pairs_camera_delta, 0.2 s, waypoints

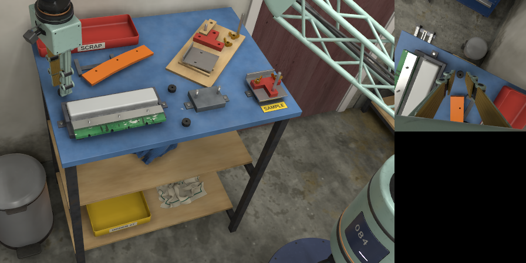R -388 -138 1269, -16 63 76, -63 -66 41, 35. Camera 1869, 15 -63 -76

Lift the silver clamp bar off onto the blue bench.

position x=+21 y=-17 z=-34 rotation rx=-1.5 ry=-0.3 rz=+3.8 grip=-4
